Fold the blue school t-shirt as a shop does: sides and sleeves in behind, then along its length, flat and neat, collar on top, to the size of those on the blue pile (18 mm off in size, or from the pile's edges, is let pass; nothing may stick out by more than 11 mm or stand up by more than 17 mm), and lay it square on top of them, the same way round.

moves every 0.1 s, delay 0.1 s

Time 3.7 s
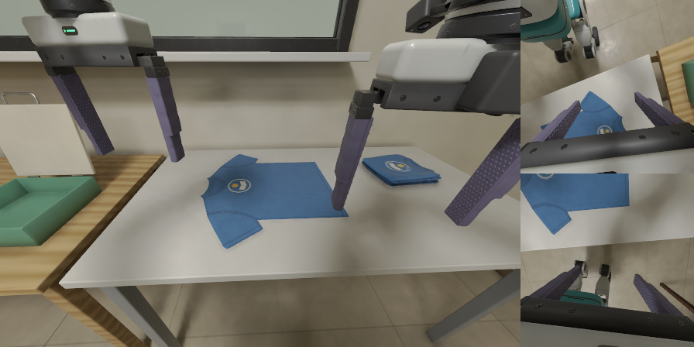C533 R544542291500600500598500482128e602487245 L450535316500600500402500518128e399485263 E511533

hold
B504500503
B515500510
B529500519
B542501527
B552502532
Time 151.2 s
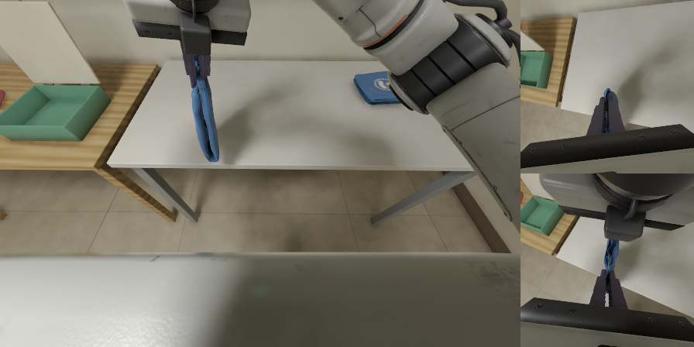C558 R470551334472586542595518527007e555529304 L462550362474591532595518527007e422504296 E500558

B505500430
B505500427
B505500424
R501499500 B506499421
B506499420
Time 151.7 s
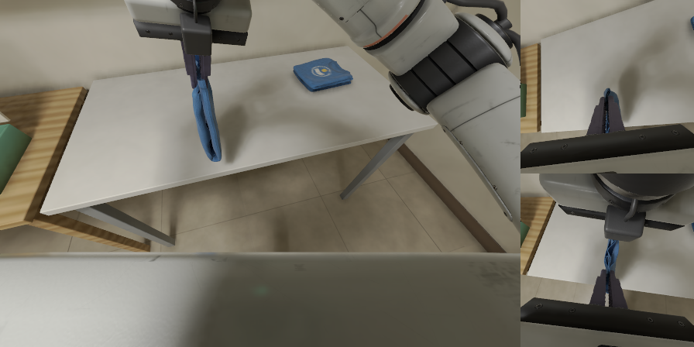C558 R470551334472586542595518527007e556529304 L462550362474591531595518527007e422504296 E500558

B506500419
R500500499500501499500 B506500418
B506499417
B506499418
B506500418
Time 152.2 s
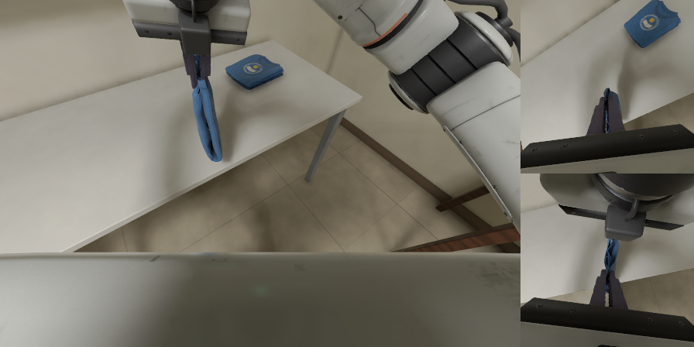C558 R470551334473586543595517526007e555528304 L462550362474591531595518527007e422504296 E500558

B506500419
B506500421
B506499423
B505499425
B505500428
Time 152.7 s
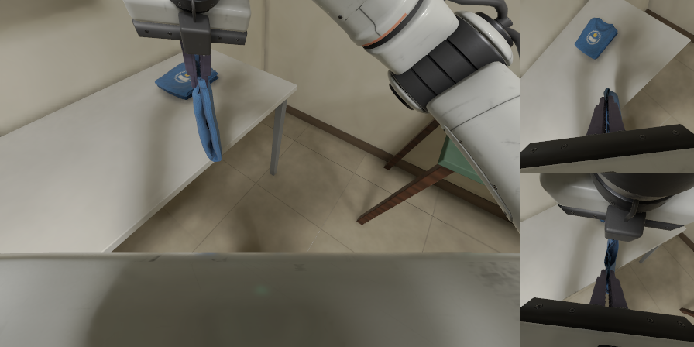C558 R470551334473586543595517526007e555528304 L462550362474591531595518527007e422504296 E500558

R500499500500500500500 B505500431
R499500500 B505500435
B504500439
B504500444
B504499448
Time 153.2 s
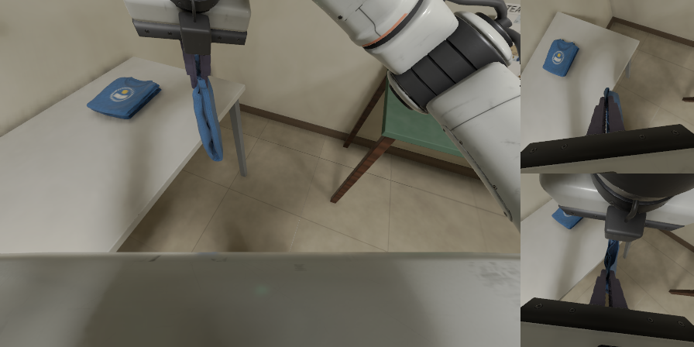C558 R470551334472586542595517526007e555528304 L462550362474591531595518527007e422504296 E500558

L499500500 B504499453
B503500458
R499499500 B502500464
B502500470
B502500476
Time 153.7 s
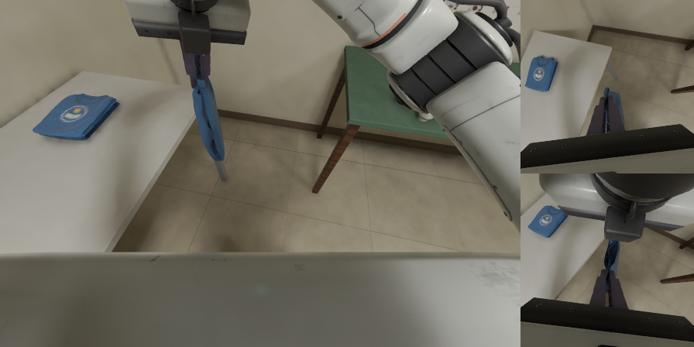C558 R470551334472586542595517526007e555528304 L462550362474591532595518527007e422504296 E500558

L499500500 B501500481
R499500499 B501500487
R499500499
B502500499
B508500500
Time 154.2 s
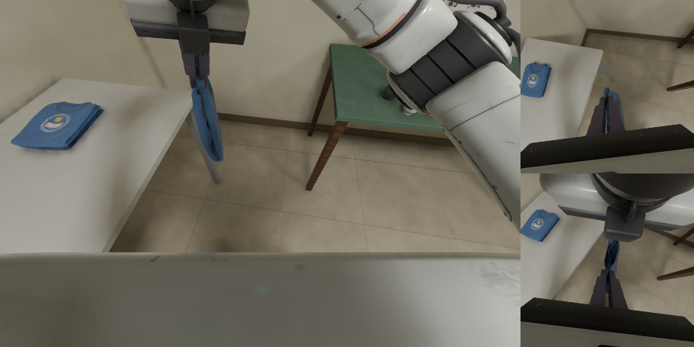C558 R470551334472586543595517526007e555528304 L462550362474591532595518527007e422504296 E500558

L500500500 B516500500
B524500500
B532500500
B539500499
B545500499
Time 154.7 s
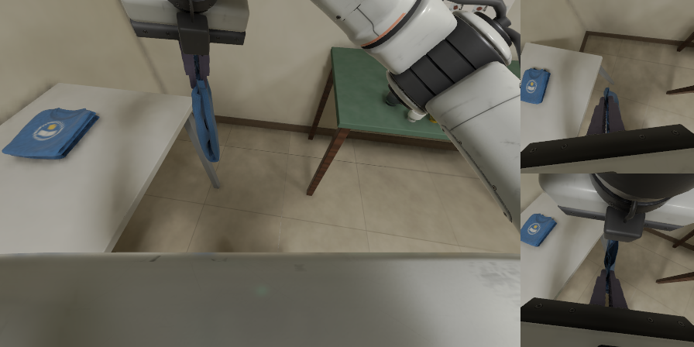C558 R470551334473586543595517526007e555528304 L462549362474591532595517527007e421504296 E500558

B550500500
B555500500
B560500500
B563500499
B566500499
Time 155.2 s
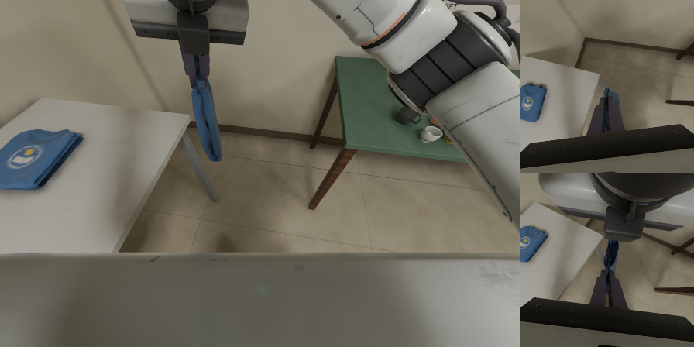C558 R470551334473586543595517526007e555528304 L462550362474591532595518527007e421504295 E500558

B568500500
B569500500
B568500499
B567500499
B566500500
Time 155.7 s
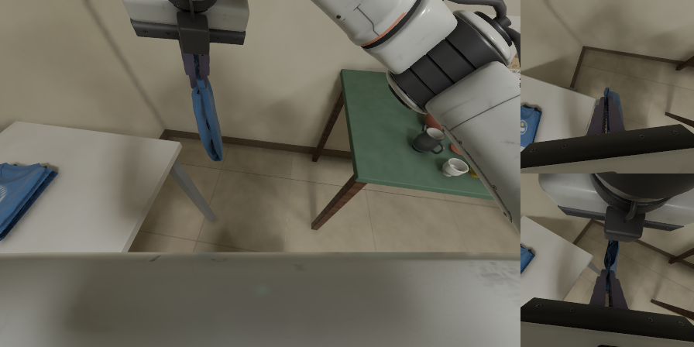C558 R470551334473586542595517526007e554528304 L462550362474591532595518527007e421504295 E500558

B564500500
B560500500
B555500500
B550500499
B544500499
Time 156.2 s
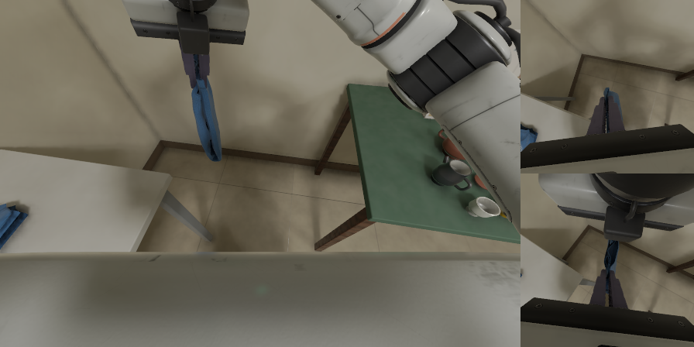C558 R470551334472586542595517526007e555528301 L462550362474591531595518527007e421504293 E500558

B538500500
B531500500
B524500500
B517500500
B509500500
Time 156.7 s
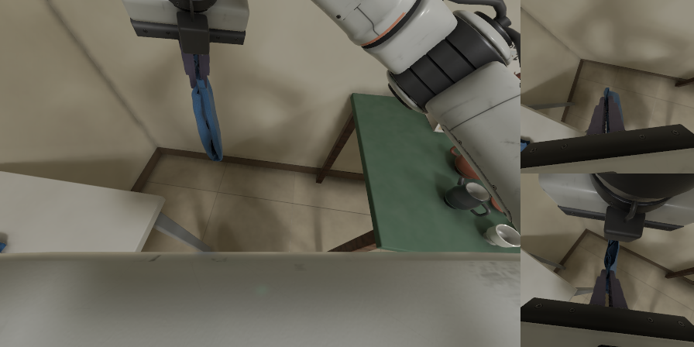C558 R470551334472586542595517526007e555528304 L462550362474591531595518527007e421504295 E500558

B502500502
B500500507
B502500515
B504500523
R499501501500499500500 L499501501 B506500530
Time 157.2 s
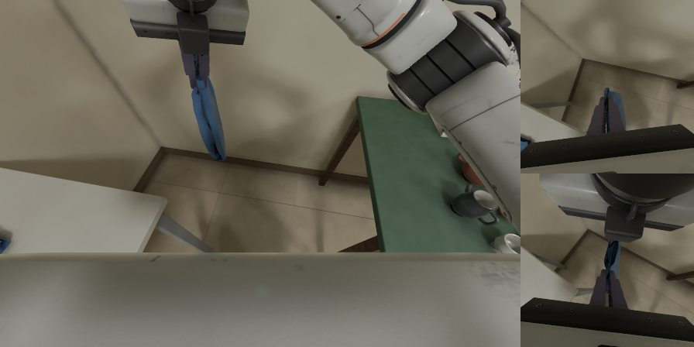C558 R470551334472586542595517526007e554528304 L462550362474591532595518527007e421504295 E500558

B507500538
L499500500 B508500545
R499500500 B508501551
L499500500 B509501556
R499499499 L499500499 B510501562
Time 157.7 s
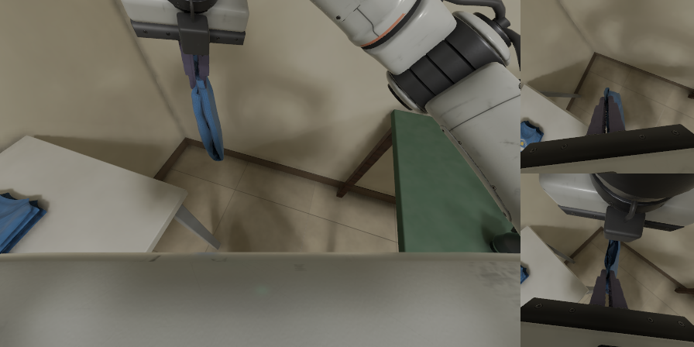C558 R469551334472586542595517527007e555528304 L461550362474591532595518527007e421504295 E500558

L499500499500499500500 B511500567
B512500571
B512501574
B512501577
B513501579
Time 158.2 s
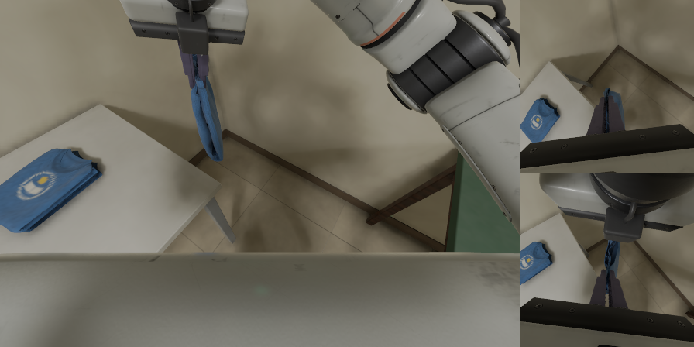C558 R469551333472586542595517527007e557528301 L461550362474591531595517527007e423504297 E500558

B513501580
B513501581
B513501581
B513501579
B513501577
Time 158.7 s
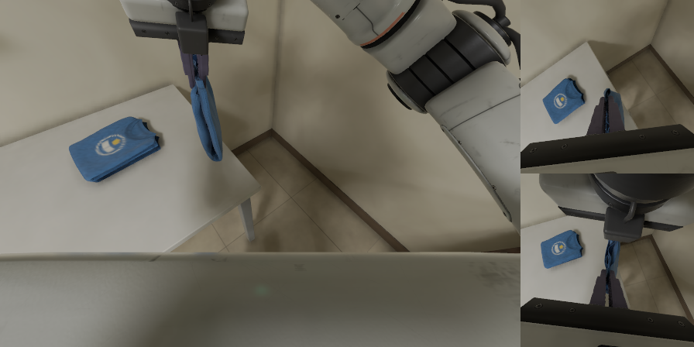C558 R469551333472586542595517527007e554528304 L461550362474591532595517527007e421504295 E500558

R500500500 B512501575
B511501572
B511501567
B510500562
B509500557
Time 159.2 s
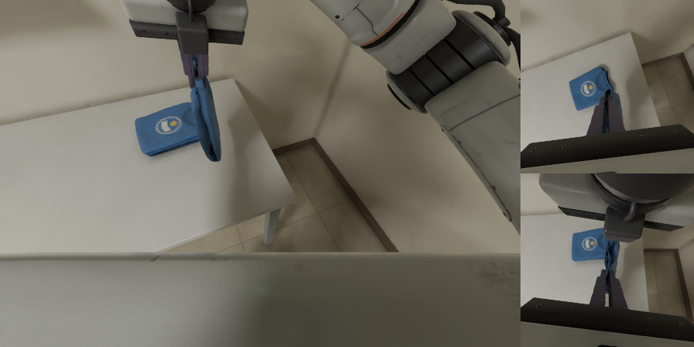C558 R469551333472586542595517527007e554528304 L461550362474591532595517527007e421504295 E500558

L501499500 B508500552
B508501546
B507501539
R501500500 L501500500 B505500531
B504500523
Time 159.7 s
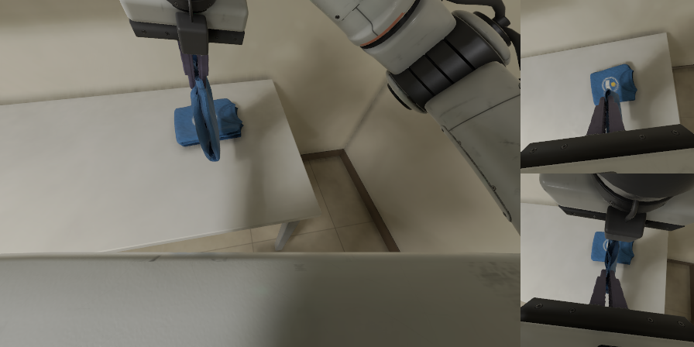C558 R469551333472586542595517527007e555528304 L461550362474591531595517527007e421504295 E500558

B502500516
R501500501 L501500501 B501500509
B505500503
B515500500
L500501501 B525500499
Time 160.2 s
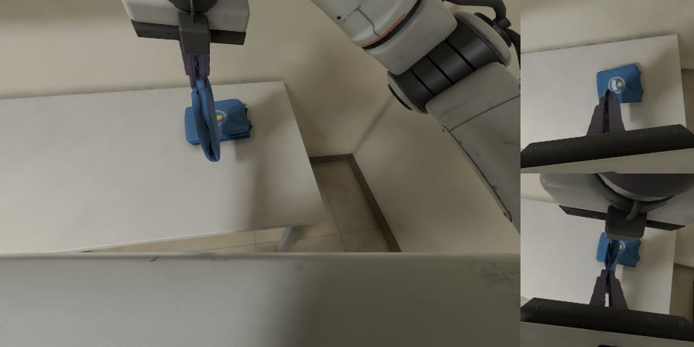C558 R470551334472586543595517527007e555528304 L462549362474591532595517527007e422504295 E500558

B527500500
B517500500
hold
R500497496
hold
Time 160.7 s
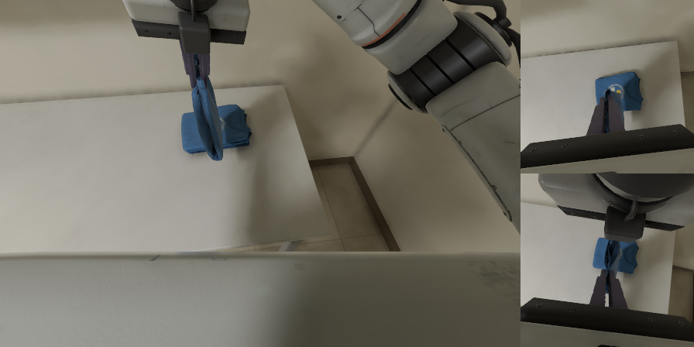C558 R470551334472586542595517527007e555528304 L462550362474591531595518527007e422504296 E500558

hold
hold
hold
hold
hold
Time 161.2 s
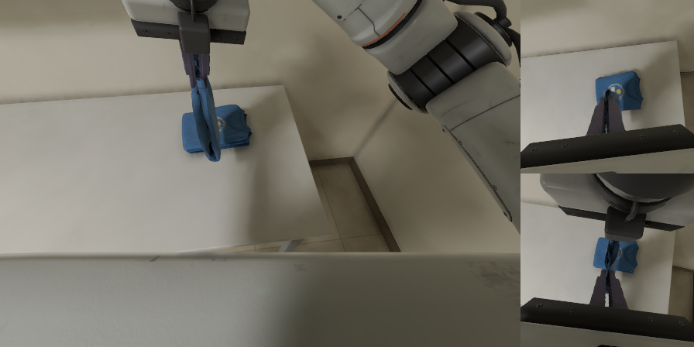C558 R470551334472586542595517527007e555528304 L462549362474591531595518527007e422504296 E500558

hold
hold
hold
hold
hold
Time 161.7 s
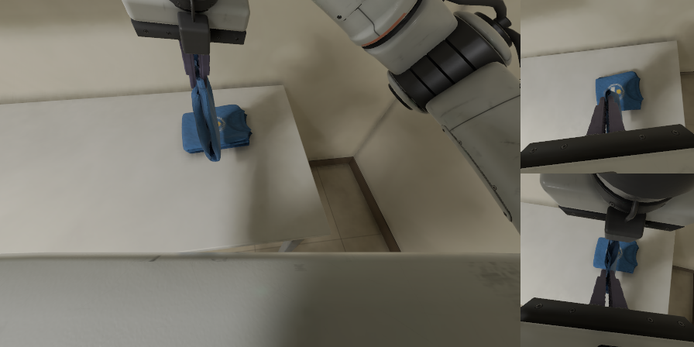C558 R470551334472586542595517527007e555528304 L462550362474591531595518527007e422504296 E500558

hold
hold
hold
hold
hold
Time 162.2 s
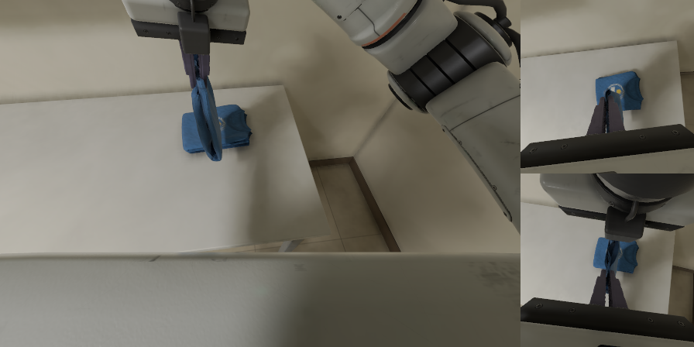C558 R470551334472586542595517527007e555528304 L462550362474591531595518527007e422504296 E500558

hold
hold
hold
hold
hold
hold
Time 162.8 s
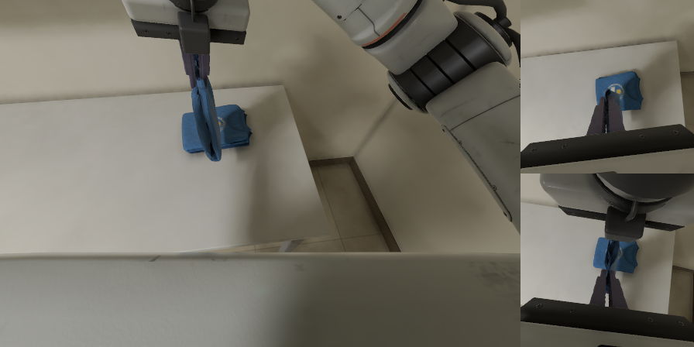C558 R470551334472586542595517527007e555528304 L462550362474591531595518527007e422504296 E500558

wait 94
Re506488499
Re513474498
Re513471497
Re512470495
Re508472494
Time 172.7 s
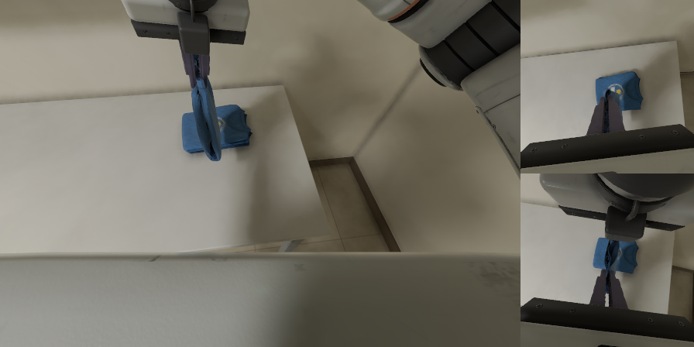C558 R470551334472586543595517527007e560516303 L462550362474591532595518527007e422504296 E500558

Re506480495 L499500501
R499499501 L498500502
R497499503499500501500 L497501503500500501500
R495500504499500502500 L495500505499500502500
R493500506500500503500 L494500507499501502500
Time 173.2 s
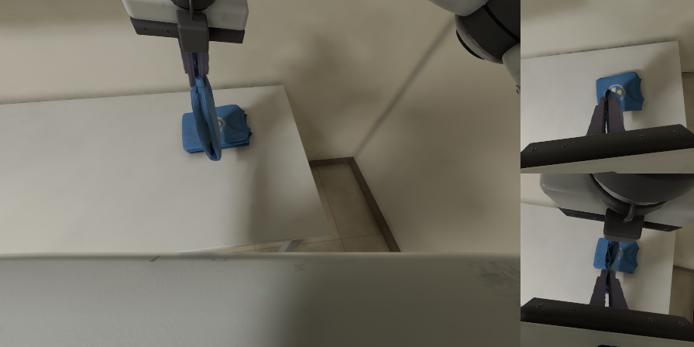C558 R469551335471586542595519527007e561512301 L460550363473591531594519527007e422504296 E500558

R491500508500500503500 L493500508500501503500
R489500508499500503500 L490500509500500503500
R489500509499501504500 L489500509499500503500
R487500510499501504500 L488500510499501504500
R485500510499500504500 L487500511499501505500
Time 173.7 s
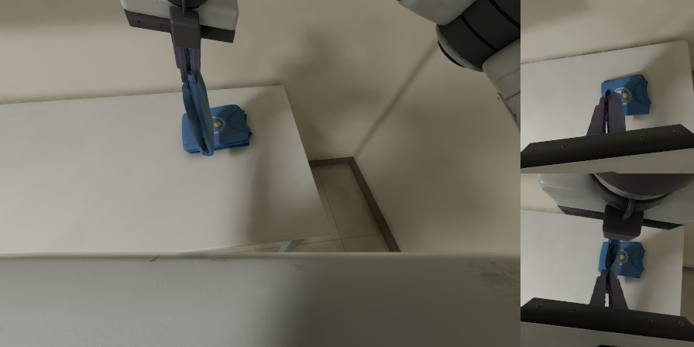C558 R462551340466585541593525525007e557514302 L455550368468590530593525525007e424505297 E500558

R484500510499500505500 L485501511499500505500
R484500510500500505500 L484501510499500504500
R483500510500500505500 L483500509500501504500
R481500509499500505500 L482500509500500505500
R481501508499500504500e488500498 L481500509499500505500
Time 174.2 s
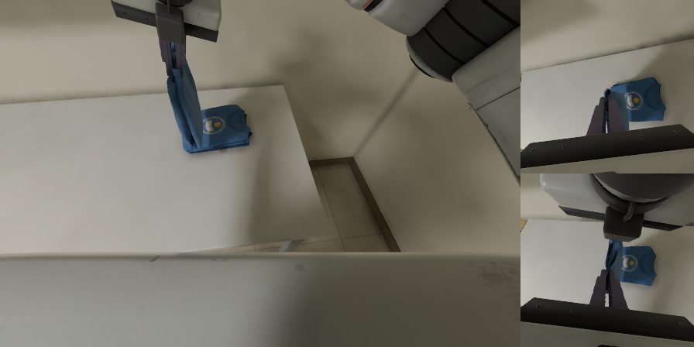C558 R453551345459582539591534524007e551517302 L446550374460587528591533525007e426506297 E500558

R481501508499500504500e486501498 L481500508499500505500
R480500507499500505500e486504498 L480501506499500505500e500498499
R479501506499500505500 L479501506499500505500e500495498
R479502505499500505500 L479501506499500504500e499494497
R480502504500500505500 L480502505500500504500e498494497
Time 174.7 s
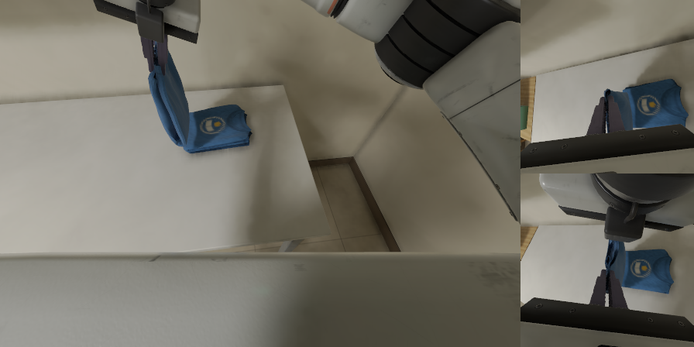C558 R441552349452580537588542523007e542518300 L434551378453584526588542523007e427505297 E500558

R482502504500500504500 L482502504500500503500e496497498
R484502503500500503500 L485502502499500503500e497500500
R487503502 L487504502
R490505501500500502500 L490506502500500501500
R493507501 L493507501500500501500
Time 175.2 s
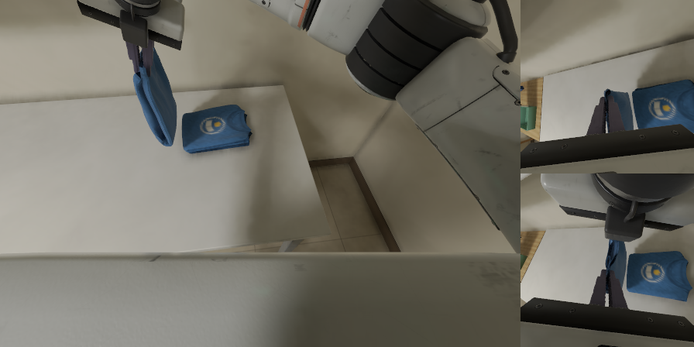C558 R433554350448578536586546523007e536520299 L426553379449582525586546523007e425505297 E500558

R495508501 L495508500
R497507500 L497507500500500501500
R498505500 L498505500
R499503500 L499503500
L500501500
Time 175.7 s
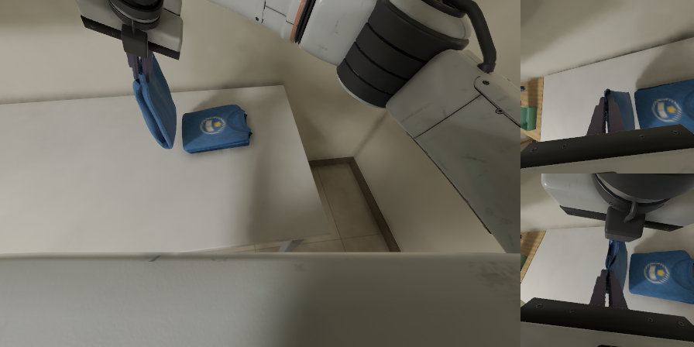C558 R432557350448577536585546523007e535522299 L424556379448582525585547523007e423506297 E500558

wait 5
R500499499 L500500499
hold
R500499500
hold
hold
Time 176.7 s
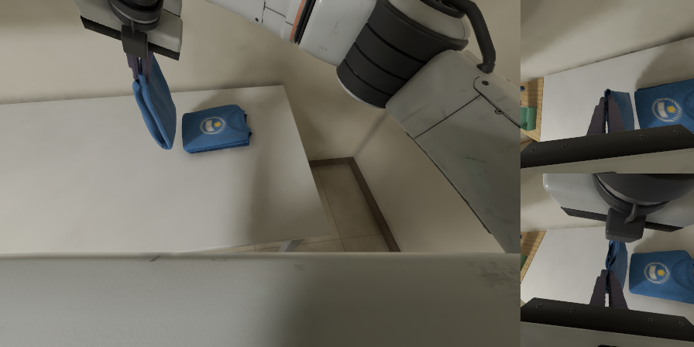C558 R431557350448577536585547523007e535522299 L424556379448582525585547523007e423506297 E500558

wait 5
R500503500 L500503500
R500507501 L500506501
R501508501 L500508501
R501508501 L501509501
R501508502 L501509501
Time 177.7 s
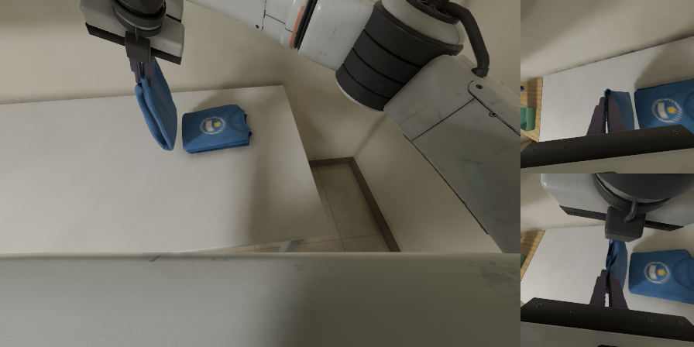C558 R432560350448577536585547523007e535524299 L425559379448582525585547523007e422508297 E500558

R502509502 L502508502
R504509502 L504508502
R506508503 L506508503
R509505503499500501500 L509506503
R510503503 L511503503
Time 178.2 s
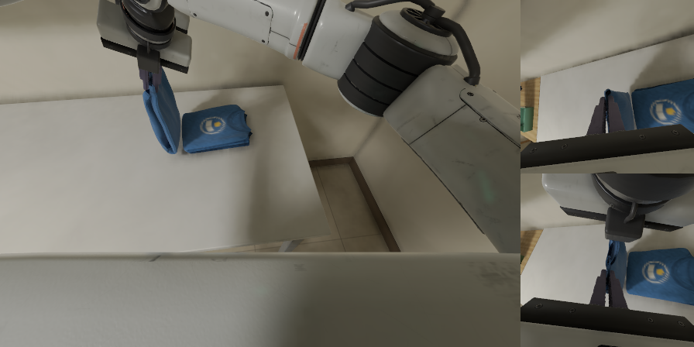C558 R434565352448577536585547523007e539527301 L427564381448582525585547523007e425510299 E500558

R511502503 L511502503500500501500
R511502502500500501500 L511502503
R512502503 L511502503499500501500
R512502503 L512502503
R512503503 L513503503500500501500
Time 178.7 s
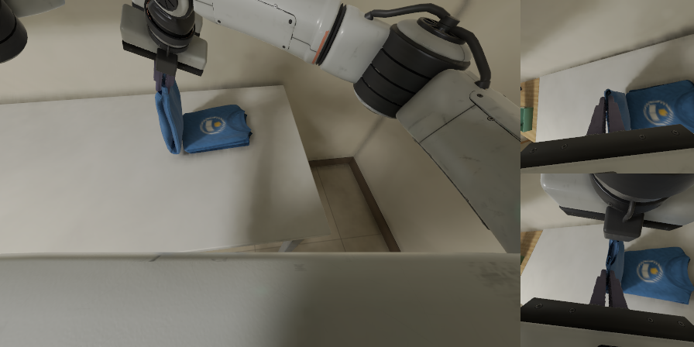C558 R439566353447577536585548523007e544529302 L432565382447582524585548523007e431512300 E500558

R512505503 L512505502
R511506502 L511506502
R511507503e514501501 L511506503
R511507502 L511507503e512504500
R511506502 L510507502e512501501
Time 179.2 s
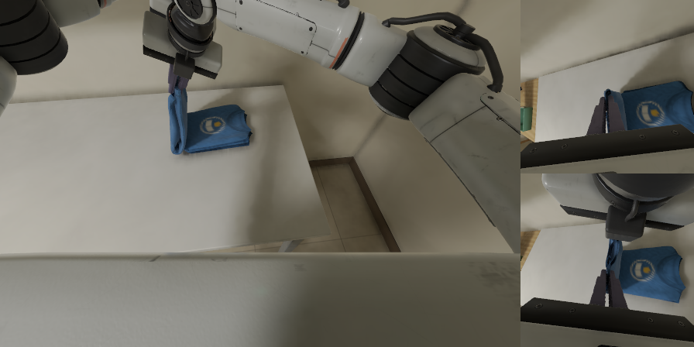C558 R447569355447577536585548523007e552530304 L440568384447581524585548522007e440514302 E500558

R509507502 L509506502
R509507502 L509508502
R508506502 L509507502
R508507502 L508506502
R507507501 L507506502
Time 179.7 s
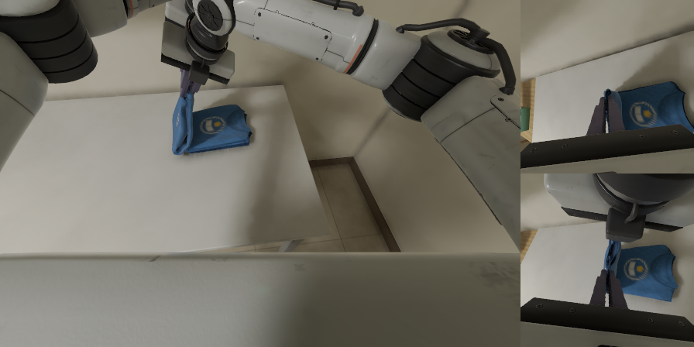C558 R452573356447577536585548523007e557533304 L445572385447581524584549523007e446518302 E500558

R506506501 L506506501
R505505502 L505505501
R504504501 L504504501
L503503501
R501501500
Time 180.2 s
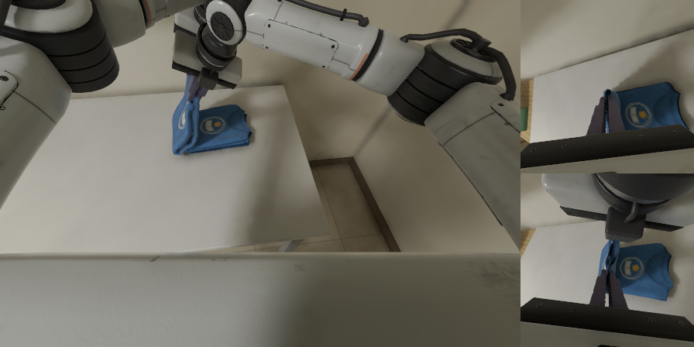C558 R454576357447577536585548523007e559534304 L447575386447581524584549522007e449520302 E500558

hold
hold
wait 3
R499500499 L499500499
R498500499 L497500498 B500500498
R497500498 L496499498500499500500 B501500494
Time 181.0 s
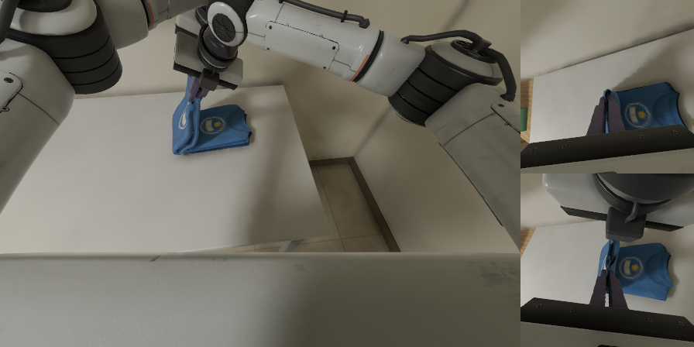C558 R454576357447577536585548523007e559534304 L447575385447581525584549523007e448520302 E500558

R496499496500499501500 L495500497 B502500491
R495499495 L494500495500499500500 B503500489
R492500494500498500500 L491500493500498500500 B503500487
R489500493 L488500492500498500500 B504500485
R489500492500498500500 L486500492500498500500 B504500484
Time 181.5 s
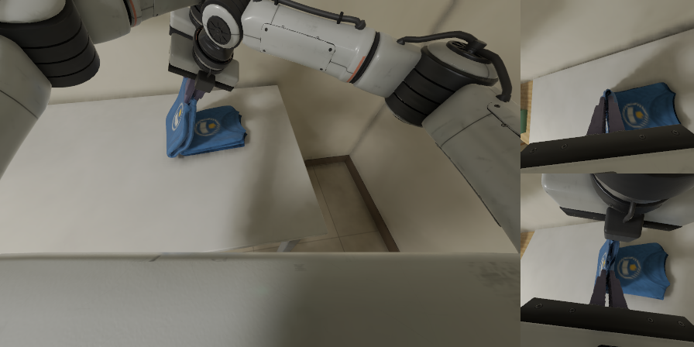C558 R451576354446576535584548525007e557535304 L444575383446581523584548525007e441517303 E500558

R488500492500497500500 L485500491500497500500 B504500484
R487500491500497500500 L484500490499497500500 B503500485
R486500491500497500500 L483499490499497500500 B503500487
R487500492500497500500 L484499491500497500500 B503500488
R488500493 L486500492500497500500 B502500490
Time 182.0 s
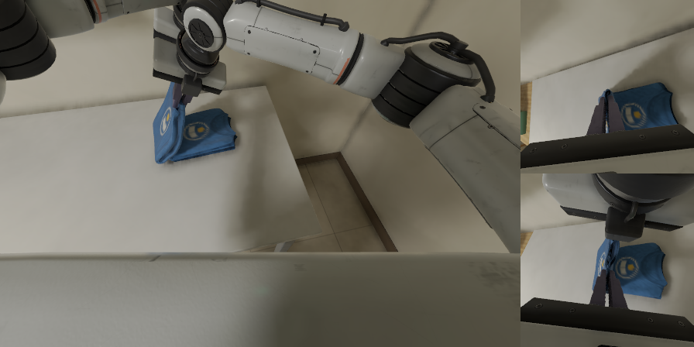C558 R444576349444577532583548529007e552535304 L435575378445581520583548529007e430515301 E500558

R491499494500498501500 L488501493 B502500493
R492499495500498501500 L490500495500498500500 B501500496
R493500497500498500500 L491500497
R494500498 L493500497500499500500e496496499
R495499498500499500500 L495499497500499500500
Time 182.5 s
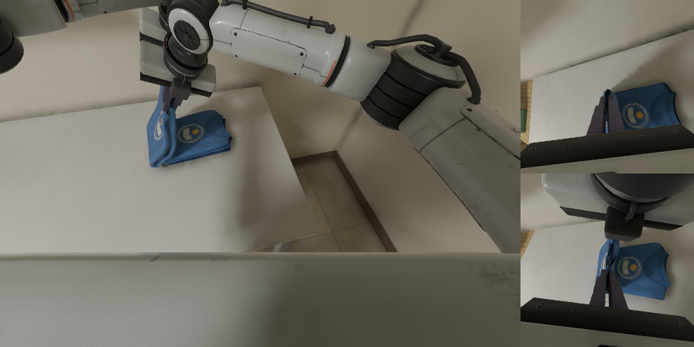C558 R439576347443577530582548532007e548535303 L429575375445581519582548532007e424514299 E500558

hold
hold
hold
R500500500
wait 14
R502500501 L501500501
